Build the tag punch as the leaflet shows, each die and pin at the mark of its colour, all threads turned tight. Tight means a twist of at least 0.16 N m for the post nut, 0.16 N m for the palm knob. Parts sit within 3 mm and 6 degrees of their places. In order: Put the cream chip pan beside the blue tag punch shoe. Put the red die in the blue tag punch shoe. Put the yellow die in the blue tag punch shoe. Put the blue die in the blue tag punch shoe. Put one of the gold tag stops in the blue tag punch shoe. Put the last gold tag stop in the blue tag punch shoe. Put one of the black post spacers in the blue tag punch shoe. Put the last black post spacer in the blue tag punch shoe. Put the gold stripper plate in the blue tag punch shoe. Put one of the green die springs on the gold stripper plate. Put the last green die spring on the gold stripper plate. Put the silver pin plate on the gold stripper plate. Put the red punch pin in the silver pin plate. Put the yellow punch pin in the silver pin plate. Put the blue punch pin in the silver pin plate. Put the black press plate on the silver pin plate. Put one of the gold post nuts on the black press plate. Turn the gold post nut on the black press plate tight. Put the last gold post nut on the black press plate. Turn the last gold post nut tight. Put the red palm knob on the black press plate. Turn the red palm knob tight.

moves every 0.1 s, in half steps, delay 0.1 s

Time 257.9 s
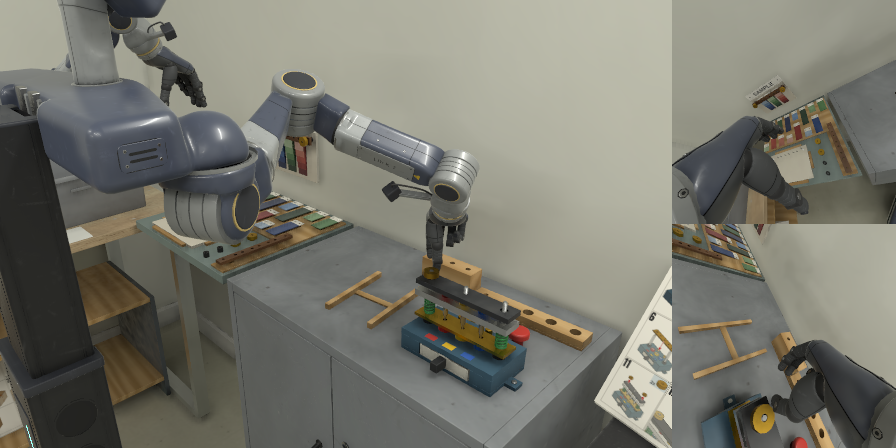C524 R546625487500600500513500599038t513522624i524576625m507576625r490540566l479539560e481548487 L412563560500600499445500416096t515512623i521394624m504394625r487393622l472396602e338560554

R511498453
R492500450t502498500
R469500458
R456498471t501500500e482488505
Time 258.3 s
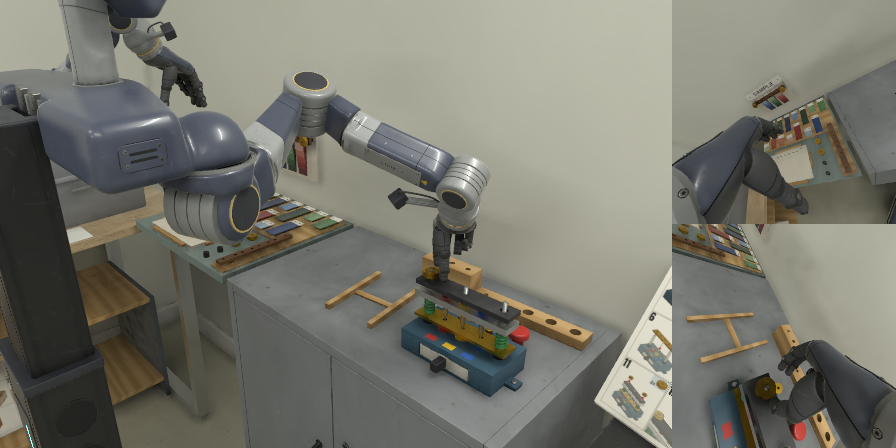C524 R546625477500600500513500599042t514518624i524576625m507576625r490540566l479539560e486548485 L412563560500600499445500416096t515512623i521394624m504394625r487393622l472396602e338560554

R468498487
hold
hold
hold
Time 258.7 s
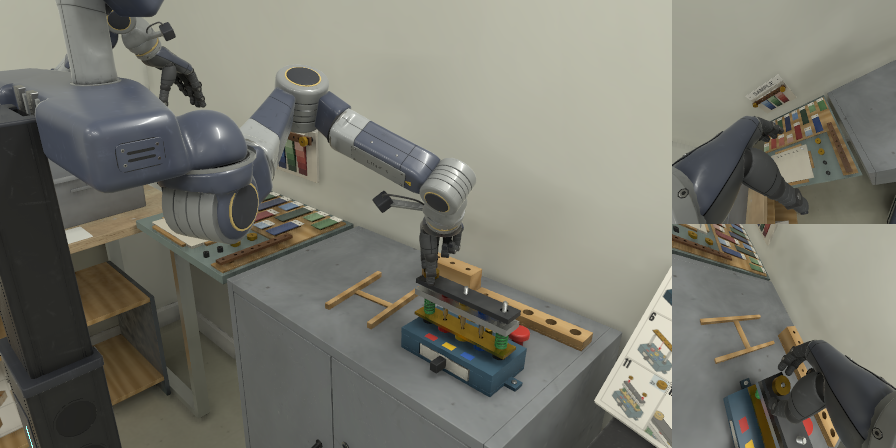C524 R541625475500600500513500599042t515518624i524576625m507576625r490540566l479539560e483546486 L412564560500600499445500416096t515512623i521394624m504394625r487393622l472396602e338560554

hold
hold
hold
R500496496
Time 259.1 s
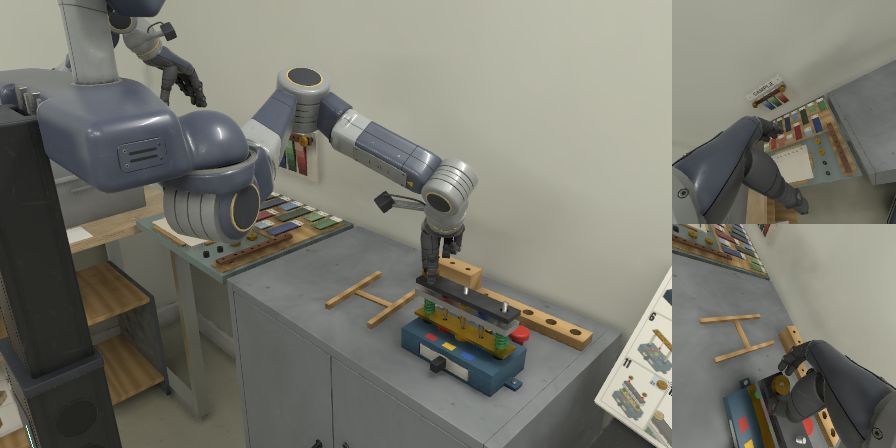C524 R541625475500600500513500599042t515518624i524576625m507576625r490540566l479539560e483546486 L412563560500600499445500416096t515512623i521394624m504394625r487393622l472396602e338560554

R501494493500496500500t501509499i500496499m500496499r500500499l500500499
R502496495500474500500t500502500i500498500m500498500r499500500l500501500
R500498496502452499500t501512498i500494499m499494499r500500499l500501499
R500500496502444499500t499497501i500500501m500500501r500500501l500500501e535516488
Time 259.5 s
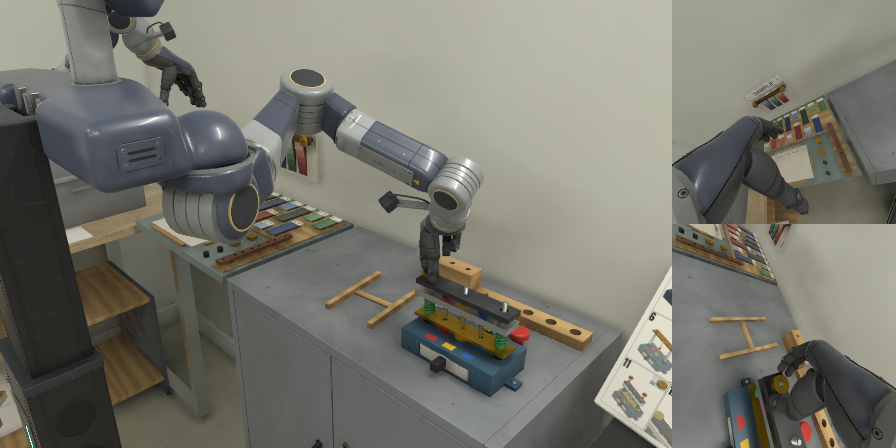C524 R541624475500600500499500600035t516523624i524573625m507573625r490540566l479539559e485547485 L412563560500600499445500416096t515512623i521394624m504394625r487393622l472396602e338560554

R501500497500446500500
R501500497500468500500t499493501
R498498496500490500500t500497500i500501500m500501500
R498498496
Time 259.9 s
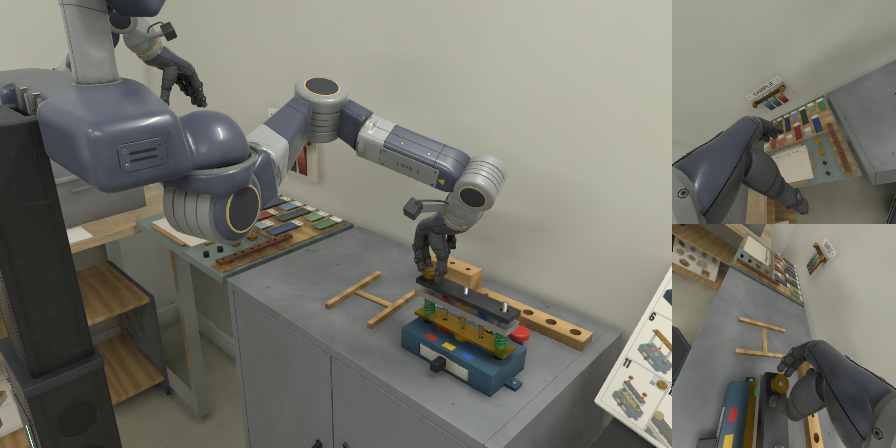C524 R542625474501600500468500595038t515520625i524573626m507573626r490540566l479539560e491550483 L412563560500600499445500416096t515512623i521394624m504394625r487393622l472396602e338560554

Rt500506500i500494500m500495500
hold
Ri500494500m500495500
Rt500505500i500493500m500494500
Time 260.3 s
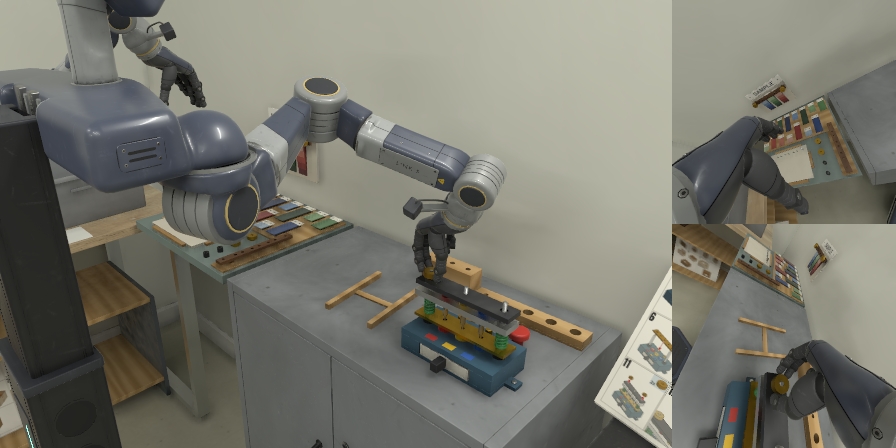C524 R541625474501600500468500595029t515525625i524568626m507569626r490540566l479539560e491550483 L412563560500600499445500416096t515512623i521394624m504394625r487393622l472396602e338560554

Rt500505500i500494500m500494500
Rt500502500i500498500m500494500
Rt501508498i499495498m500497498r500500499l500500499
Rt502522493i498489496m499491495r500500497l500500498
Rt503527490i498486495m499489494l501500497
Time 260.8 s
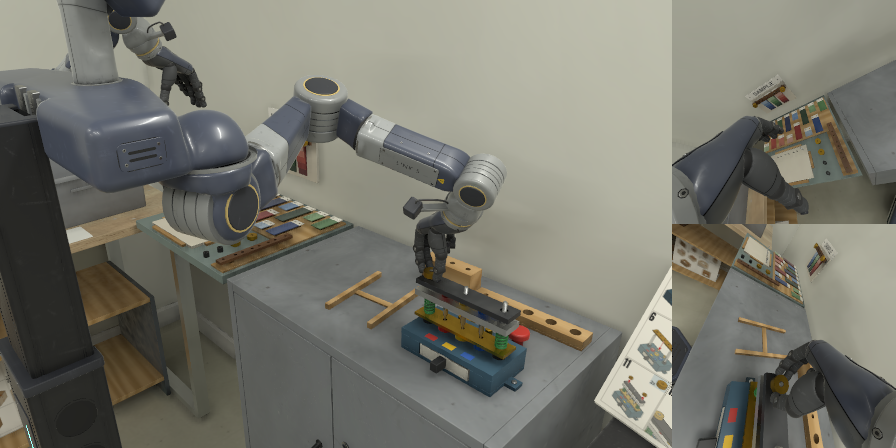C524 R541624475501600500468500595024t515526625i524565626m507565626r490540566l479539560e491550483 L412563560500600499445500416096t515512623i521394624m504394625r487393622l472396602e338560554

Rt503525491r500500497
Rt503525491i498485495m500488495r500500497l501501497
Rr500500497
Rr500500497l501500498
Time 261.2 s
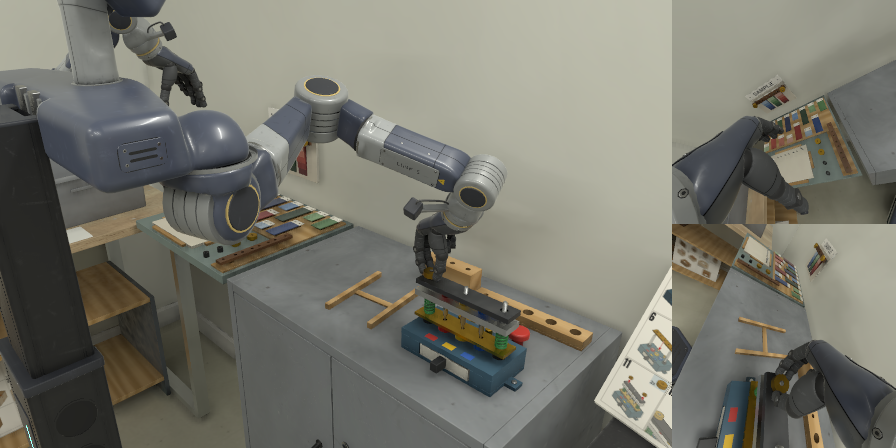C524 R541625474501600500468500595021t514529624i524564626m506564625r490540563l479539557e491550483 L412563560500600499445500416096t515512623i521394624m504394625r487393622l472396602e338560554

Rr500500497l500500498
hold
R498498496500506500500t504525491r500501497l500500498
R498498496500532500500e486484503
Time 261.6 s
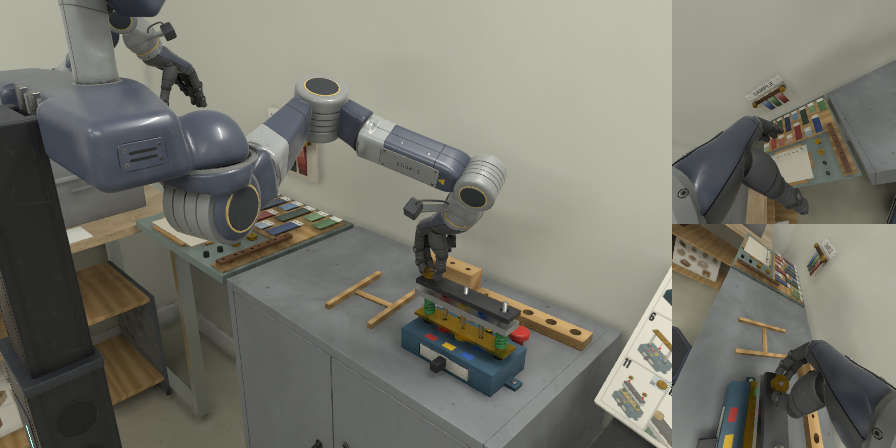C524 R542625474501600500469500595021t514529624i524564626m507564625r491540559l479540554e491550483 L412563560500600499445500416096t515512623i521394624m504394625r487393622l472396602e338560554

R499498498500562500500l500501498
R499498498500574500500t506528490i497484495m499486495r499501499
R501498497500572500500t508532487i497484494m499484493e451480515
R504498495501546497500t507534485i497484494m498482492r499501499l500501499
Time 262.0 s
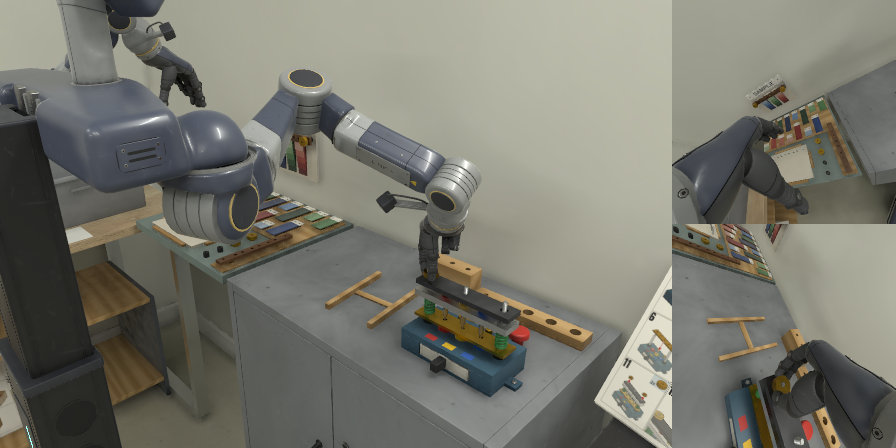C524 R541625475500600500513500599019t513529624i524561625m507566625r490541557l479541552e484547486 L412563560500600499445500416096t515512623i521394624m504394625r487393622l472396602e338560554

Rm498481491r500501499
R507498496500502500500i497486494m498480491r500502499
Rt508533486
hold
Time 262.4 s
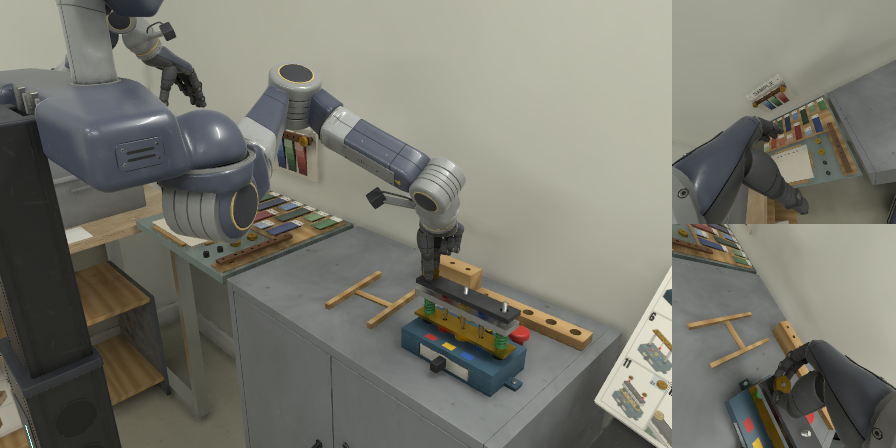C524 R540625475499600500526500596018t513530624i524560625m506566626r490542556l478541551e480545486 L412563560500600499445500416096t515512623i521394624m504394625r487393622l472396602e338560554

hold
R506498494499520498500
R506498494499540498500
R506498494499546498500e459492508
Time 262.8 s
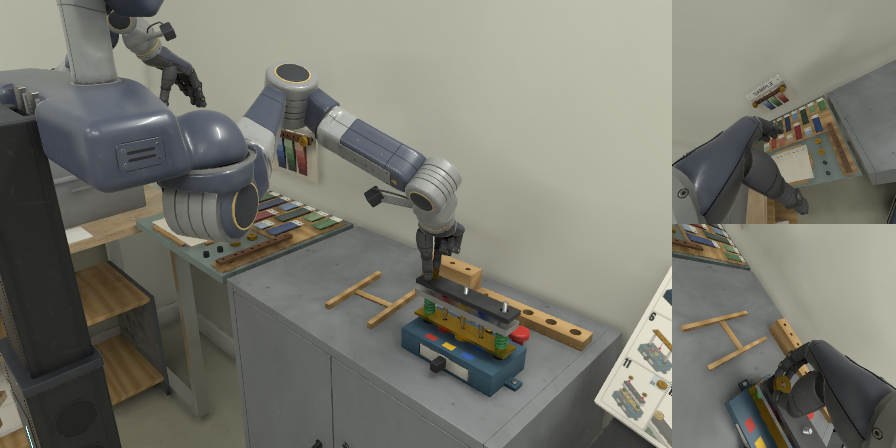C524 R540625475500600500536500593019t513530624i524560625m506566626r490543556l478541551e479545487 L412563560500600499445500416096t515512623i521394624m504394625r487393622l472396602e338560554

R506498494499544498500e456504512
R508498494499528498500e470514511
Rt510533486e490504503
hold
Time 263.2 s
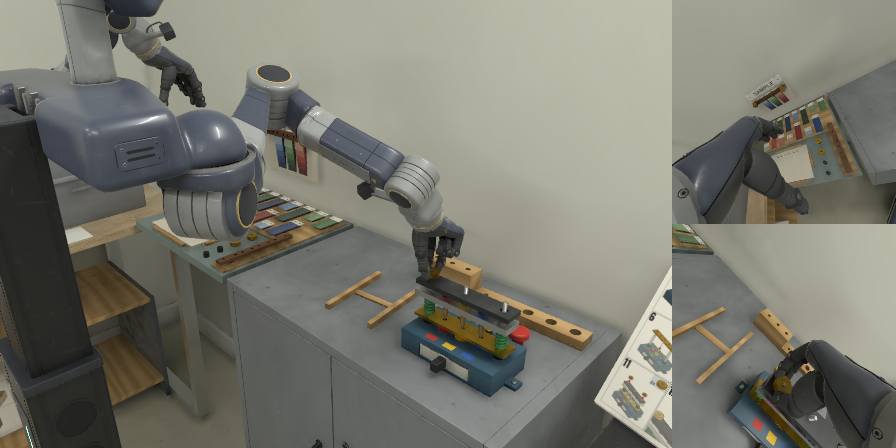C524 R540625475500600500557500582019t512530624i524560624m506567626r490543556l478541551e471546489 L412563560500600499445500416096t515512623i521394624m504394625r487393622l472396602e338560554

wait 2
Rt511534485i497487495
R507498492500506500500
R507498492500526500500e475514509
R507498492499542498500e449530515
